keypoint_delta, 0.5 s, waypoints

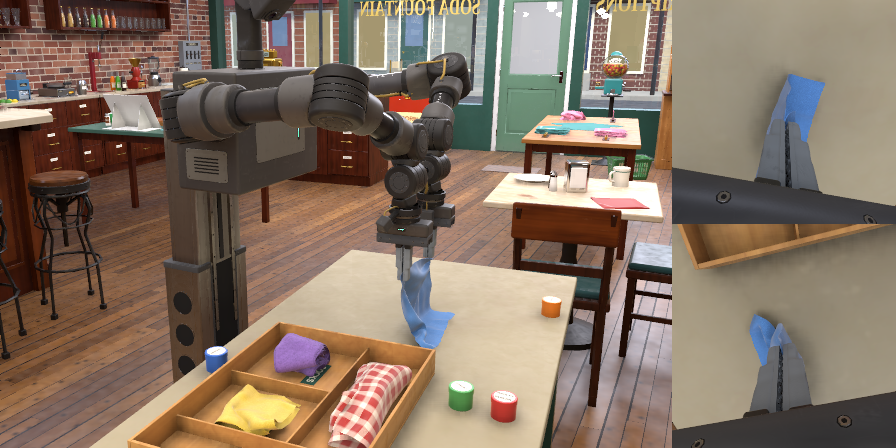R 144 484 1355, 0 100 0, -92 0 39, 2. L 224 496 1544, 0 100 0, 92 0 -39, 2. Base. Camera 657, 0 26 96, 100 0 0

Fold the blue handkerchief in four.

R463536516495501501504501498 L463536516496501501504500498 B500500500
